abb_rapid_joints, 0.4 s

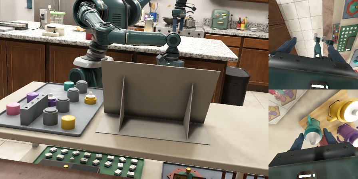R joints 72 40 -69 64 -107 93 112, 576 -325 116, 0 -1 -100, -100 1 0, 67. L joints -22 127 34 117 123 -80 42, 372 282 310, 0 0 -100, 0 -100 0, 110. Torso joints 450. Base. Camera 1040 -1583 494, -43 85 -29, 88 47 8
T_ROB_R: MoveAbsJ [72.1,40.2,-68.6,64.4,-106.9,92.7,111.8], vmax, fine, tool0;
T_ROB_R: g_MoveTo 67.1;
T_ROB_L: MoveAbsJ [-22.5,127.0,33.7,117.2,123.0,-80.0,42.2], vmax, fine, tool0;
T_ROB_L: g_MoveTo 110.0;
Set_torso [450.1];
Set_base [0.0,0.0,0.0];

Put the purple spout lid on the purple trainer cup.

T_ROB_R: MoveAbsJ [77.8,41.0,-67.1,66.2,-105.1,99.6,112.3], vmax, fine, tool0;
Set_base [0.1,-0.1,0.0];
